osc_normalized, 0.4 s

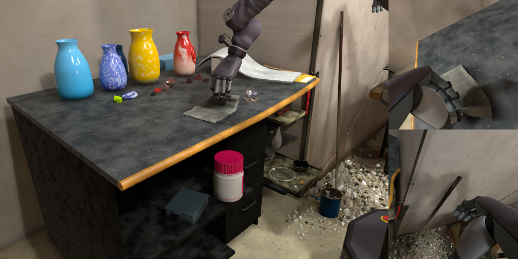R 559 73 1079, 0 0 -100, 100 0 0, 114, tips 15 -24 137, 21 109 141, 4 109 141, -13 110 136, -28 111 118. L 214 774 830, 24 6 -97, 77 -62 15, 0, tips 15 -32 140, 22 -46 142, 4 -46 139, -12 -42 136, -28 -45 121. Camera -882 823 1182, 91 4 -41, 3 -100 -3

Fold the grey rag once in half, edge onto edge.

[0.000, 0.000, 0.000, 0.000, 0.000, 0.000, -1.00, 0.000, 0.000, 0.000, 0.000, 0.000, 0.000, 0.000, 0.000, 0.000, 0.000, 0.000, 0.000, 0.000, 0.000, 0.000, -0.222, 0.179, 0.038, -0.231, -0.298, -0.078, 1.00, 0.000, 0.000, 0.000, 0.000, 0.000, 0.000, 0.000, 0.000, 0.000, 0.000, 0.000, 0.000, 0.000, 0.000, 0.000]
